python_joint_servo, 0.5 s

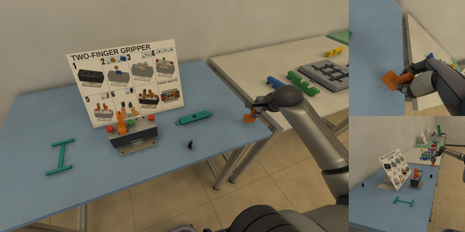R joints 146 112 50 112 -126 -80 38, 403 -479 75, 0 0 -100, 82 -58 0, 10, tips 13 28 104, 20 50 105, 6 50 105, -8 35 47. Torso joints 718. Base. Head -20 49. Camera 123 -30 539, 62 -22 -75, -34 -94 0
arm.servo_j([2.552, 1.955, 0.874, 1.955, -2.193, -1.404, 0.660])
arm.gripper.move(0.010)
arm.move_thumb(0.013, 0.028, 0.104)
arm.move_index(0.020, 0.050, 0.105)
arm.move_middle(0.006, 0.050, 0.105)
arm.move_ring(-0.008, 0.035, 0.047)
torso.move(0.718)
base.move(0.000, 0.000, 0.000)
head.move(-0.350, 0.850)

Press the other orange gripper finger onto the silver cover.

arm.servo_j([2.553, 1.502, 0.730, 2.171, -2.099, -1.607, 1.474])
arm.gripper.move(0.000)
arm.move_thumb(0.014, 0.046, 0.097)
arm.move_index(0.018, 0.041, 0.102)
arm.move_middle(0.005, 0.041, 0.101)
arm.move_ring(-0.008, 0.036, 0.047)
